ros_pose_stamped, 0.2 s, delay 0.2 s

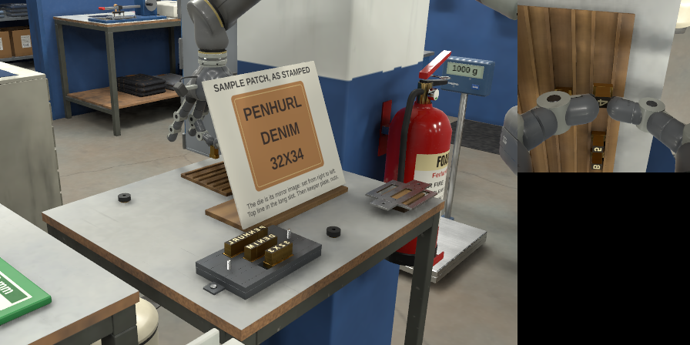R 656 -398 64, 0 0 -100, 79 -61 0, 6, tips 0 -17 158, 30 111 168, 0 13 161, -30 111 168. Base. Camera 418 760 446, 11 -93 -35, -99 -12 1
pose: {position: {x: 0.6556, y: -0.3983, z: 0.0640}, orientation: {x: 0.897, y: 0.443, z: 0.000, w: 0.000}}
gripper: {position: 0.0063}
thumb: {thumb_x: 0.0000, thumb_y: -0.0165, thumb_z: 0.1585}
index: {index_x: 0.0303, index_y: 0.1105, index_z: 0.1681}
middle: {middle_x: 0.0000, middle_y: 0.0131, middle_z: 0.1607}
ring: {ring_x: -0.0303, ring_y: 0.1106, ring_z: 0.1680}
base: {forward: 0.0000, left: 0.0000, turn_left: 0.000}

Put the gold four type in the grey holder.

pose: {position: {x: 0.6557, y: -0.3983, z: 0.0845}, orientation: {x: 0.897, y: 0.443, z: 0.000, w: -0.001}}
gripper: {position: 0.0000}
thumb: {thumb_x: 0.0000, thumb_y: -0.0144, thumb_z: 0.1569}
index: {index_x: 0.0303, index_y: 0.1103, index_z: 0.1682}
middle: {middle_x: 0.0000, middle_y: 0.0099, middle_z: 0.1589}
ring: {ring_x: -0.0303, ring_y: 0.1105, ring_z: 0.1681}
base: {forward: 0.0002, left: 0.0000, turn_left: 0.000}
